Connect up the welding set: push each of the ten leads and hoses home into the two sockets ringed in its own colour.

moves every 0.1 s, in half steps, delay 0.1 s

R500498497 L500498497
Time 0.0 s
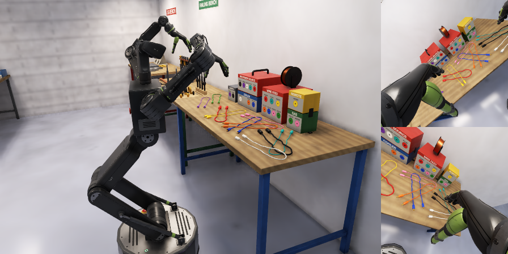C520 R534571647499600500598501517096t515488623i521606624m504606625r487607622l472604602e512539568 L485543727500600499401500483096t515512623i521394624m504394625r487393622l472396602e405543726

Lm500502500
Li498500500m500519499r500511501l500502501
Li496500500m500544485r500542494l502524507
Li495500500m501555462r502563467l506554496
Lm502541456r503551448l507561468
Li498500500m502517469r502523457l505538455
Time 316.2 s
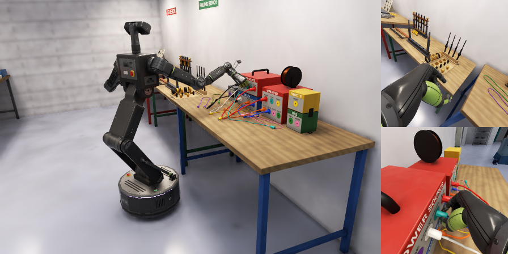C520 R609619780556580520533500406003t513535624i516559625m507545563r490544555l478542551e512603755 L416611911577561483479500402019t514477624i515430625m506456574r490460566l479461560e322618852

R502498501 L474496511501490506500
R498498499 L448490524502480514500
R497498498t507525490i505474488 L423488533501472518500
Rt502509497i501491497 L408486537502468521500
R497496498t499499500i500501500 L403486538501466523500
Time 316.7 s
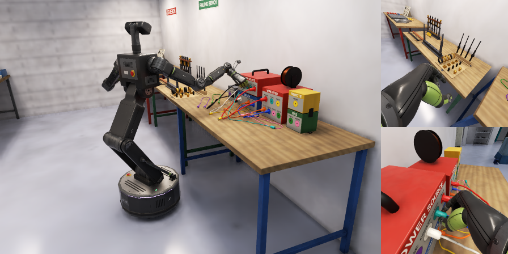C520 R609619780556580521534500406003t514534624i516559625m507545563r490544555l478542551e512605754 L402610918572569497496500400019t514477624i515430625m506456574r490460566l479461560e318616851

R489488494t499497500i500503500e502502487 L413486533500470520500
R476476489t500495500i500504500 L433488527498476516500
R451462479t501489500i500510500m500499505r500498504l500498504 L454492518497482510500
R430454473500496500500t501492500i499508500m500499504r500496505l500499503 L470494510500490507500
R433462483502478497500m499499509r500499505l501498505
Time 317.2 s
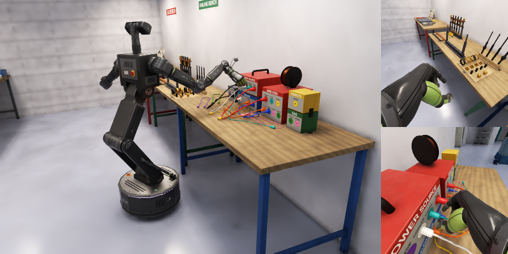C520 R601613778557580521535500406016t514526624i515568626m507544565r490542558l478541553e511607749 L384608926560579511518500402019t514477624i515430625m506456574r490460566l479461560e314611850

R447480501505456494500r500500503l500500503 L496498499
R462494514506442492500m500500506r500500502l500500503 L500498497500498500500
R468500523509436492500i500499500m500500502r500500502l500500502e473528425
R457502525509436492500m500500502r500500502e468524422 L501498498500500500500
R439500522510438493500r500500502l501500501e463522423
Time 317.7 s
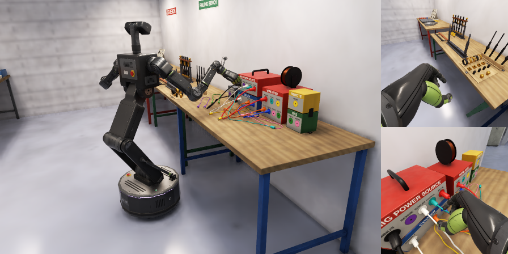C520 R588609782545575549573500432019t514523624i515571625m506543573r490541563l478540557e504617732 L383608927559580512520500402019t514477624i515430625m506456574r490460566l479461560e313611851

R425500517511440496500r500500502l501500501e459522425
R419500515511442496500r500500502e458518429
R416500513511444496500m500501500l500499501e457512431
R414500509511446498500r500499501 L500496497
R413502503510448500500
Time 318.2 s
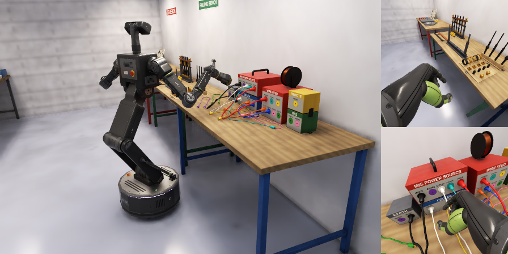C520 R565610788515568572598500480019t514523624i515571625m506543574r490541565l478540559e494622712 L383608927559580512519500402019t514477624i515430625m506456574r490460566l479461560e313611851

R416502500510450500500
R427502498509458502500
R441500496506466502500
R460500497504476501500
R478500499504486501500
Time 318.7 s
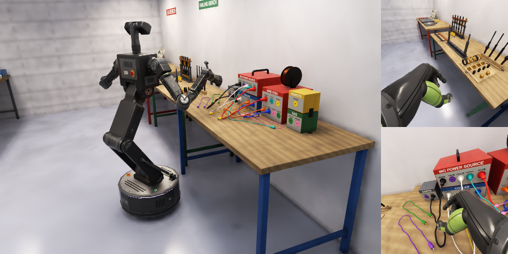C520 R544610788485562577598500519019t514523624i515571625m506544574r490540566l478539559e484622699 L382608926559580512519500402019t514477624i515430625m506456574r490460566l479461560e313611851

R490500500502494501500
hold
hold
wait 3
R503502500 L503498500
hold
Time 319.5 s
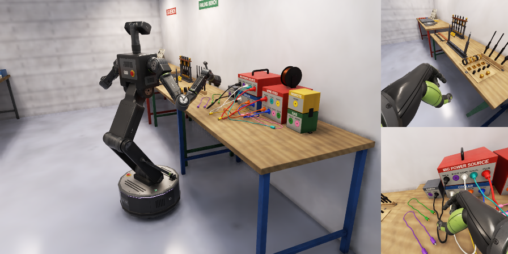C520 R542610788482562577597500523019t514523624i515571625m506544574r490540566l478539559e483622697 L383608926559580512519500402019t514477624i515430625m506456574r490460566l479461560e313611851

hold
hold
hold
B500497498
B501493494
B502488490
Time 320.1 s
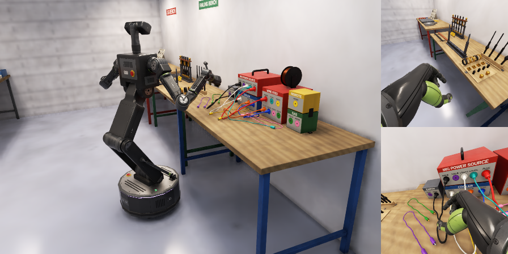C520 R542610788482562577597500523019t514523624i515571625m506544574r490540566l478539559e483623697 L383608926559580511519500402019t514477624i515430625m506456574r490460566l479461560e314611851

B502483486
B502477482
R502500497 B503472478
B503468474
B504464470
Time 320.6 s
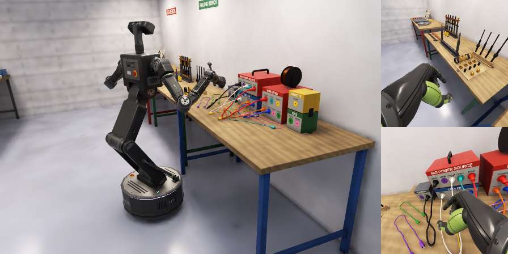C520 R551610773487562578598500517019t514523624i515571625m506544574r490540566l478539559e487623686 L401608920560580508513500401019t514477624i515430625m506456574r490460566l479461560e327611849

B504459467
B504455464
B504451460
B505448457
B505444455
